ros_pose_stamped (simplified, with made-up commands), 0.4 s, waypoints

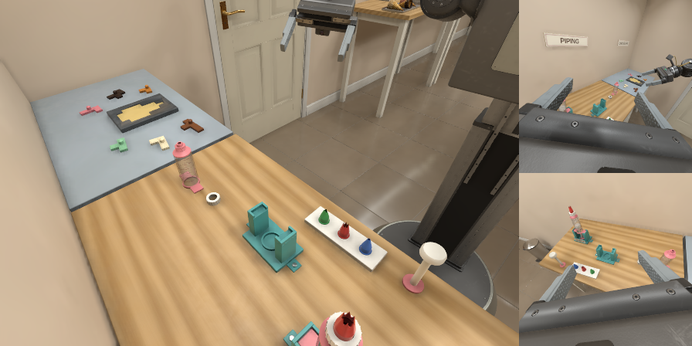R 453 -369 344, 81 32 -50, 41 -91 10, 110. L 474 78 457, 53 -84 -7, -84 -53 -9, 110. Base. Camera 931 -7 536, -49 -57 -67, -72 69 -6
right_pose: {position: {x: 0.4527, y: -0.3685, z: 0.3436}, orientation: {x: -0.841, y: -0.208, z: -0.496, w: 0.066}}
right_gripper: {position: 0.1100}
left_pose: {position: {x: 0.4745, y: 0.0781, z: 0.4573}, orientation: {x: 0.625, y: -0.381, z: 0.611, w: 0.302}}
left_gripper: {position: 0.1100}
base: {forward: 0.0000, left: 0.0000, turn_left: 0.000}

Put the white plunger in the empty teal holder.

right_pose: {position: {x: 0.4495, y: -0.3687, z: 0.3447}, orientation: {x: -0.840, y: -0.208, z: -0.497, w: 0.065}}
left_pose: {position: {x: 0.4709, y: 0.0777, z: 0.4587}, orientation: {x: 0.624, y: -0.382, z: 0.612, w: 0.301}}
base: {forward: 0.0236, left: 0.0010, turn_left: 0.095}
